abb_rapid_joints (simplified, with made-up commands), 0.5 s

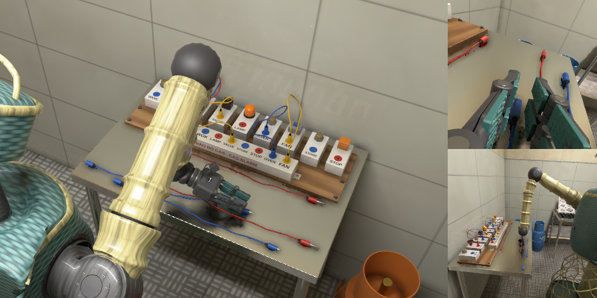R joints 121 -4 16 116 -87 -83 -4, 627 -273 895, 16 -93 -32, -99 -16 -2, 19. Torso joints 651. Base. Camera -319 -665 2198, 62 30 -72, 47 -88 4
MoveAbsJ [120.9,-4.5,16.5,116.3,-86.8,-83.2,-3.8], v10, fine, tool0;
g_MoveTo 19.0;
Set_torso [651.1];
Set_base [0.0,0.0,0.0];

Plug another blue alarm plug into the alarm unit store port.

MoveAbsJ [119.5,-5.1,15.9,115.6,-87.3,-82.8,-3.1], v30, fine, tool0;
